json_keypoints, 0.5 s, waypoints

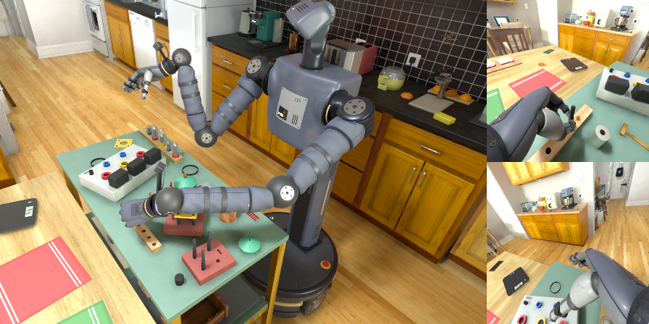R 499 -461 1040, 72 15 -68, 21 -98 0, 96, tips 15 -12 123, 21 106 124, 4 106 125, -13 107 122, -28 104 102. L 685 -65 826, -26 -56 -79, -91 41 0, 0, tips 15 -35 124, 16 -57 125, 6 -44 65, -9 -41 58, -21 -41 52. Base. Camera 912 701 1547, -53 -63 -57, -79 61 6
{"right": {"points": [412.6, -478.9, 1121.9, 486.4, -403.8, 1040.1, 510.7, -517.2, 1040.2], "thumb": [14.9, -12.0, 123.1], "index": [21.1, 105.7, 124.2], "middle": [3.9, 106.3, 125.3], "ring": [-12.5, 106.7, 121.6], "little": [-28.1, 104.4, 102.2]}, "left": {"points": [715.9, 2.6, 920.4, 675.6, -60.6, 826.2, 693.8, -68.9, 826.1], "thumb": [15.1, -35.4, 123.7], "index": [16.5, -56.6, 125.0], "middle": [6.3, -43.7, 64.9], "ring": [-9.4, -40.8, 57.7], "little": [-21.3, -40.6, 52.0]}, "base": [0.0, 0.0, 0.000]}

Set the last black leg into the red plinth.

{"right": {"points": [412.4, -478.4, 1122.2, 486.2, -403.3, 1040.4, 510.5, -516.7, 1040.5]}, "left": {"points": [667.5, 86.9, 1004.7, 638.9, 18.3, 910.0, 658.3, 13.1, 909.9], "thumb": [17.1, -46.4, 120.7], "index": [18.1, -45.5, 120.9], "middle": [6.3, -44.7, 63.2], "ring": [-10.4, -41.7, 56.8], "little": [-21.0, -40.7, 51.8]}}
